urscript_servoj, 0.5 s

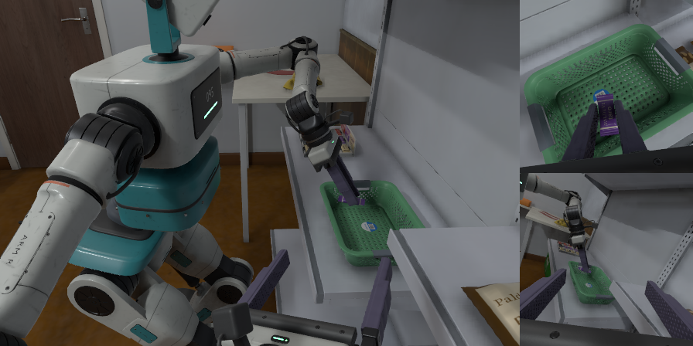R joints -17 65 28 94 -29 81 -95, 399 -338 250, 30 95 -7, 92 -27 27, 128. L joints 95 34 -104 125 -126 75 88, 474 78 95, 54 -10 -84, -18 -98 1, 27. Torso joints 206. Base. Camera 364 -694 589, -14 86 -50, 99 16 -1
servoj([-0.3050, 1.1286, 0.4851, 1.6442, -0.5115, 1.4133, -1.6651]) # right
rq_move(0) # right
servoj([1.6658, 0.5949, -1.8107, 2.1754, -2.2045, 1.3042, 1.5399]) # left
rq_move(201) # left
set_torso([0.206])
set_base([0.000, 0.000, 0.0000])

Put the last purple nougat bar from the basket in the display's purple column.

servoj([-0.3057, 1.1308, 0.4884, 1.6462, -0.5109, 1.4122, -1.6614]) # right
servoj([1.7740, 1.1778, -1.9209, 2.3541, -2.0625, 0.9880, 0.8673]) # left
rq_move(211) # left
set_torso([0.205])
set_base([0.000, 0.000, 0.0004])
